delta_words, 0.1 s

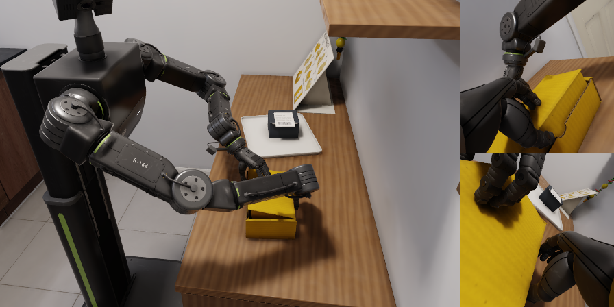R 187 745 843, 8 99 10, 12 -11 99, 50, tips 12 10 105, 18 72 105, 4 74 105, -11 76 102, -23 78 91. L 58 701 858, 11 95 -27, -83 24 50, 45, tips 12 -11 105, 17 -67 106, 4 -69 105, -10 -64 102, -23 -65 91. Base. Camera 801, -1 56 83, 100 2 0

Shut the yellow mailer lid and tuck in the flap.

R right 0 tipaway 0 open 10t500492500i500502500m500502500r500500499l501500500 L left 3 down 5 away 1 cw 3 tipleft 6 open 1t500501500i500499500m500501500r500495500l500494500 B500500500
